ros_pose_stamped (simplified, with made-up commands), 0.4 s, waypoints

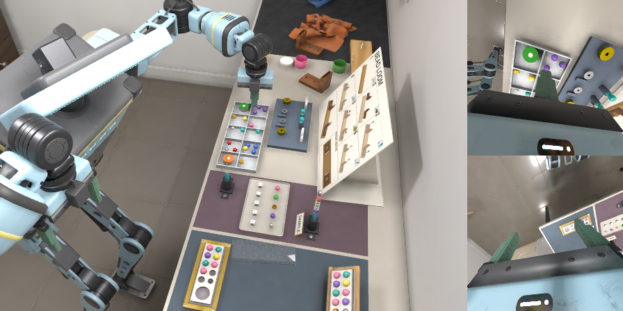R 326 -236 336, 0 0 -100, 0 100 0, 110. L 380 521 58, 0 0 -100, 95 31 0, 0. Base. Camera 790 -550 1031, -28 62 -73, 91 42 0
right_pose: {position: {x: 0.3258, y: -0.2361, z: 0.3365}, orientation: {x: 0.000, y: 1.000, z: 0.000, w: 0.000}}
right_gripper: {position: 0.1100}
left_pose: {position: {x: 0.3800, y: 0.5209, z: 0.0581}, orientation: {x: 0.586, y: 0.810, z: -0.001, w: 0.001}}
left_gripper: {position: 0.0000}
base: {forward: 0.0000, left: 0.0000, turn_left: 0.000}

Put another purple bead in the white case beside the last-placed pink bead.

right_pose: {position: {x: 0.3255, y: -0.2361, z: 0.3367}, orientation: {x: 0.000, y: 1.000, z: 0.000, w: 0.000}}
left_pose: {position: {x: 0.3806, y: 0.5206, z: 0.0319}, orientation: {x: 0.586, y: 0.810, z: 0.000, w: 0.000}}
